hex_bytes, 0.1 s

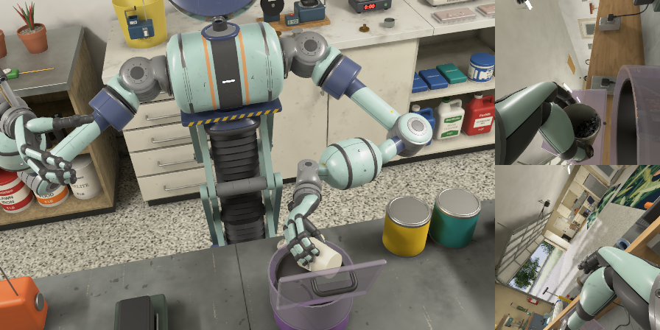R -335 484 676, 99 3 -10, -10 15 -98, 96, tips 15 -12 123, 21 106 124, 4 106 125, -13 107 122. L 74 815 673, 38 39 -84, 66 52 54, 56, tips 16 -9 124, 21 -80 125, 4 -80 125, -13 -73 121. Camera 1925, -5 64 77, 100 8 0

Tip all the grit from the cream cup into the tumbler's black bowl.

8008008008008008000008008008008008008008008008008008008008097F87F18387B188091D800800800800800800800800800800800800
